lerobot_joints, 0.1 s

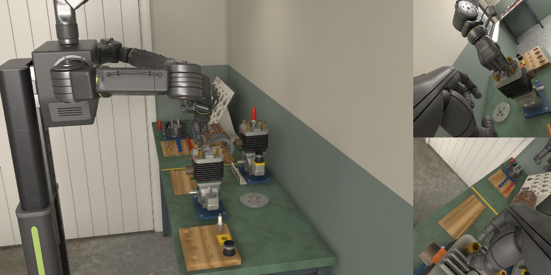R joints 92 20 -111 94 106 -44 -30, 452 34 244, 1 -15 -99, -10 98 -15, 12, tips 13 22 105, 12 57 105, 5 36 62, -8 33 55, -18 33 49. L joints 79 80 -93 114 129 -38 -61, 447 228 314, 12 -29 -95, -35 88 -31, 18, tips 14 -18 90, 14 -60 91, 5 -36 62, -8 -34 55, -18 -32 50. Torso joints 855. Base. Camera 230 -1392 776, 17 93 -34, 98 -18 -2
{"right_j1.pos": 92.2, "right_j2.pos": 19.7, "right_j3.pos": -111.2, "right_j4.pos": 94.4, "right_j5.pos": 105.7, "right_j6.pos": -44.0, "right_j7.pos": -30.2, "right_grip.pos": 15, "right_thumb_x.pos": 12.6, "right_thumb_y.pos": 22.1, "right_thumb_z.pos": 104.8, "right_index_x.pos": 12.4, "right_index_y.pos": 56.8, "right_index_z.pos": 105.1, "right_middle_x.pos": 5.2, "right_middle_y.pos": 36.4, "right_middle_z.pos": 61.9, "right_ring_x.pos": -8.0, "right_ring_y.pos": 33.3, "right_ring_z.pos": 55.4, "right_little_x.pos": -18.1, "right_little_y.pos": 32.6, "right_little_z.pos": 49.0, "left_j1.pos": 79.1, "left_j2.pos": 79.6, "left_j3.pos": -93.3, "left_j4.pos": 113.9, "left_j5.pos": 129.1, "left_j6.pos": -37.5, "left_j7.pos": -60.9, "left_grip.pos": 22, "left_thumb_x.pos": 13.8, "left_thumb_y.pos": -17.9, "left_thumb_z.pos": 90.3, "left_index_x.pos": 14.0, "left_index_y.pos": -60.4, "left_index_z.pos": 91.5, "left_middle_x.pos": 5.2, "left_middle_y.pos": -36.5, "left_middle_z.pos": 62.1, "left_ring_x.pos": -8.4, "left_ring_y.pos": -34.1, "left_ring_z.pos": 55.3, "left_little_x.pos": -18.2, "left_little_y.pos": -32.5, "left_little_z.pos": 49.8, "t1.pos": 855.0, "forward.pos": 0.0, "left.pos": 0.0, "turn_left.pos": 0.0}

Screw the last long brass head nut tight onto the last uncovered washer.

{"right_j1.pos": 84.8, "right_j2.pos": 15.4, "right_j3.pos": -102.8, "right_j4.pos": 82.3, "right_j5.pos": 115.8, "right_j6.pos": -63.0, "right_j7.pos": -70.6, "right_grip.pos": 9, "right_thumb_x.pos": 12.6, "right_thumb_y.pos": 28.1, "right_thumb_z.pos": 104.8, "right_index_x.pos": 12.5, "right_index_y.pos": 52.8, "right_index_z.pos": 105.1, "right_middle_x.pos": 5.1, "right_middle_y.pos": 36.6, "right_middle_z.pos": 62.2, "right_ring_x.pos": -8.0, "right_ring_y.pos": 33.4, "right_ring_z.pos": 54.9, "right_little_x.pos": -18.0, "right_little_y.pos": 32.7, "right_little_z.pos": 50.2, "left_j1.pos": 79.0, "left_j2.pos": 79.8, "left_j3.pos": -93.3, "left_j4.pos": 113.9, "left_j5.pos": 129.5, "left_j6.pos": -37.6, "left_j7.pos": -61.3, "left_grip.pos": 23, "left_thumb_x.pos": 13.8, "left_thumb_y.pos": -17.8, "left_thumb_z.pos": 90.3, "left_index_x.pos": 14.1, "left_index_y.pos": -60.1, "left_index_z.pos": 91.4, "left_middle_x.pos": 5.2, "left_middle_y.pos": -36.5, "left_middle_z.pos": 61.7, "left_ring_x.pos": -8.4, "left_ring_y.pos": -34.2, "left_ring_z.pos": 55.3, "left_little_x.pos": -17.4, "left_little_y.pos": -32.7, "left_little_z.pos": 50.1, "t1.pos": 855.1, "forward.pos": 0.0, "left.pos": 0.0, "turn_left.pos": 0.0}
